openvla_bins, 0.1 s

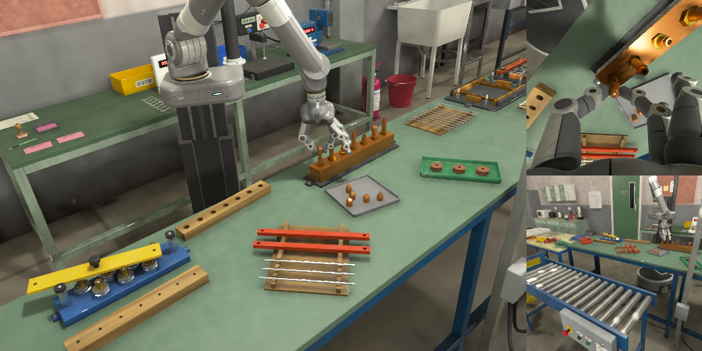R 196 -97 1482, 13 86 49, 99 -6 -15, 14, tips 0 -20 175, 30 99 175, 0 17 177, -30 94 177. Base. Camera 801, -9 -86 -50

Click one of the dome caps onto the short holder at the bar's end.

128 131 129 128 128 128 0 128 128 128 128 128 128 128 128 128 128 128 128 128 128 128
